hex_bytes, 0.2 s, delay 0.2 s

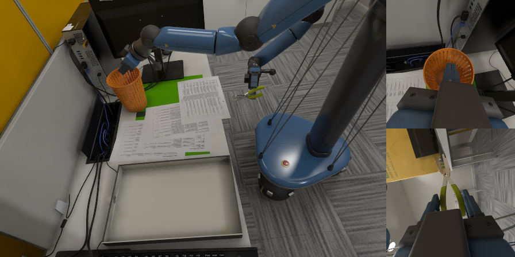R 202 692 777, -21 1 -98, 1 100 0, 58. L -342 486 741, -74 64 20, 27 0 96, 0. Base. Camera 1436, -9 76 64, 99 11 0

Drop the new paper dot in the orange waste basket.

800800800800800800659800800800800800800FFF800800800
